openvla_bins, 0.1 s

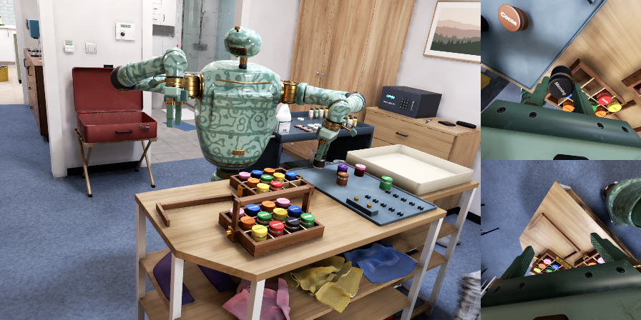R -230 -130 1275, -4 99 16, 5 -16 99, 110. L 324 -17 1468, -22 88 42, -51 26 -82, 44. Base. Camera 617, 10 -93 -35

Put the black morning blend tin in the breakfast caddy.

128 128 128 128 128 128 255 110 131 118 129 117 124 82 128 128 128
